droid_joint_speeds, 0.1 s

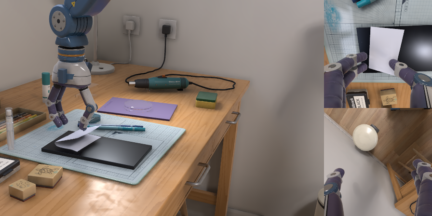R joints 121 24 66 -14 -53 -103, 626 -421 190, 1 1 -100, -1 100 1, 126, tips 0 -75 146, 12 74 147, -12 74 147. L joints 106 42 57 -14 -45 12, 541 571 68, 0 0 -100, -73 -68 0, 41, tips 0 30 146, 12 -28 147, -12 -28 147. Torso joints 762. Camera -349 775 403, 85 -42 -31, -42 -90 6

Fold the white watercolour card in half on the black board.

[-0.01, 0.00, -0.02, 0.01, -0.01, -0.01, 0.00, 0.000, 0.000, 0.000, 0.000, 0.000, 0.000, 0.000, 0.000, 0.000, -0.11, 0.08, 0.02, 0.05, 0.12, -0.11, 0.76, 0.000, 0.034, -0.009, 0.000, -0.047, -0.009, 0.000, -0.057, 0.001, 0.000]
